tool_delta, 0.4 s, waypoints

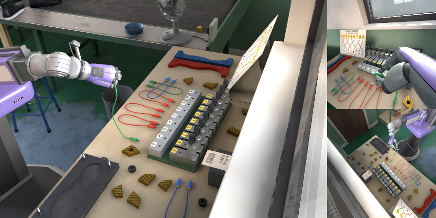R -205 664 1072, 22 68 70, 96 -3 -27, 0, tips 18 38 121, 16 62 122, 7 33 71, -8 29 64, -17 30 57. Base. Camera 962, -3 61 79, 100 4 0

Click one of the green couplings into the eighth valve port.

R394489508513471481500t502516493i503483495m500500499r499500498l500501500 B500500500
